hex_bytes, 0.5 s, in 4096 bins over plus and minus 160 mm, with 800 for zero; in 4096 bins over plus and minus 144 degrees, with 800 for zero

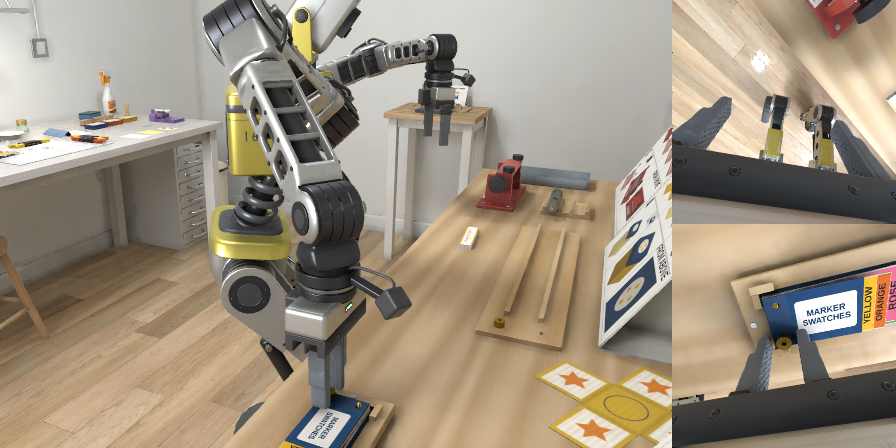R -6 396 574, 0 100 0, -42 0 -91, 29. L 247 268 1439, 0 100 0, 16 0 -99, 110. Base. Camera 435, 0 33 94, 100 -1 0

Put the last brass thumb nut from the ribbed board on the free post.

86B73B66C8017FD68DBD3800800800800800800000800800800
